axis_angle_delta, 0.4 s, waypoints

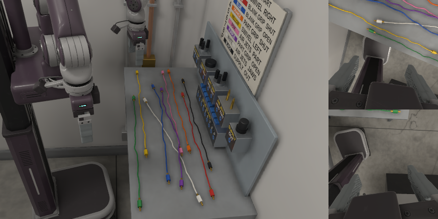R 83 -450 340, 0 0 -100, 0 -100 0, 94. L 349 -43 286, 0 0 -100, 0 -100 0, 94. Base. Camera 46 -1021 888, 32 68 -65, 93 -35 9

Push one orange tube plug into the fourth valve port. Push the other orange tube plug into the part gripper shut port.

right position: 0.0 -0.2 -0.1; rotation: 0.44 -0.75 -0.50 0.1
left position: 0.0 -0.2 0.0; rotation: 0.61 -0.75 -0.26 0.1
base: 7.5 -4.0 -10.6
